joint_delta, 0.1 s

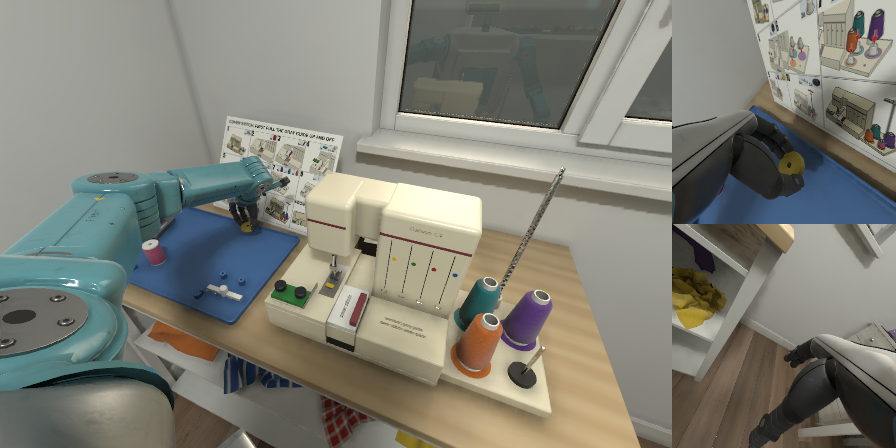R joints -23 38 1 114 20 -43 20, 341 -361 678, 0 0 -100, 100 0 0, 96, tips 15 -12 123, 21 106 124, 4 106 125. L joints 69 71 -74 63 49 -74 95, 458 693 848, 1 0 -100, 6 -100 0, 32, tips 15 -22 124, 24 -68 125, 7 -69 125. Torso joints 272. Base. Head 43 37. Camera 146 59 1342, 59 54 -60, 68 -74 0

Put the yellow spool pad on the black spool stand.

R500500500499500500500500 L526570523624497466452485t500494499i499503499m500503499
